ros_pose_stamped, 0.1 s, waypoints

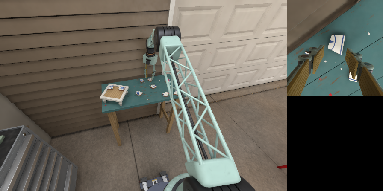R 1076 -145 64, 0 0 -100, -68 -73 0, 61. Camera 59 189 800, 70 -18 -69, -26 -97 0
pose: {position: {x: 1.0756, y: -0.1454, z: 0.0640}, orientation: {x: 0.931, y: -0.365, z: -0.002, w: 0.001}}
gripper: {position: 0.0611}

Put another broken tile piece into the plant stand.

pose: {position: {x: 1.0756, y: -0.1453, z: 0.0490}, orientation: {x: 0.931, y: -0.365, z: -0.002, w: 0.001}}
